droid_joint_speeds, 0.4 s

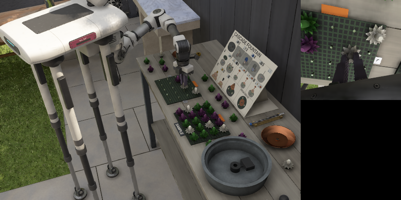R joints -10 101 86 127 78 86 64, 464 -310 886, -1 -1 -100, 0 -100 1, 12. Torso joints 574. Base. Camera -568 -1480 1959, 45 66 -60, 78 -62 -10

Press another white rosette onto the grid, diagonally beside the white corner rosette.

[0.00, -0.03, 0.06, 0.02, 0.06, -0.03, -0.01, 1.00, 0.000, 0.000, 0.000, 0.000]
